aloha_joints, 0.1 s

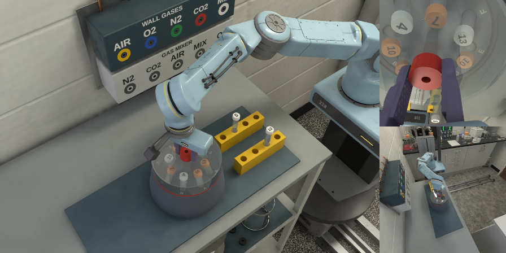R joints 27 71 77 47 151 -115 32, 738 -66 162, 0 0 -100, 42 -91 0, 32. Torso joints 530. Base. Camera 1034 399 966, -35 -50 -79, -82 58 -1
[0.463, 1.236, 1.347, 0.824, 2.634, -2.009, 0.566, 0.45, 0.530, 0.000, 0.000, 0.000]

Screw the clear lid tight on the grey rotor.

[0.472, 1.176, 1.213, 0.871, 2.724, -1.914, 0.985, 0.00, 0.530, 0.000, 0.000, 0.000]
